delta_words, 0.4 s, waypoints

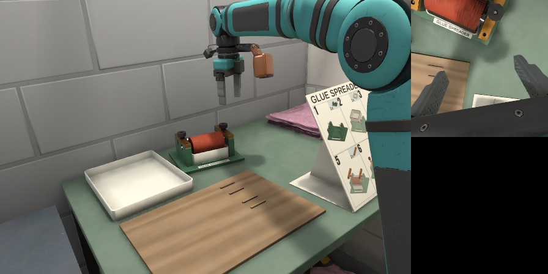R 60 231 930, 0 100 0, 53 0 85, 90. Base. Camera 1256, -3 36 93, 100 8 0

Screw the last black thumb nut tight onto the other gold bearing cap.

done
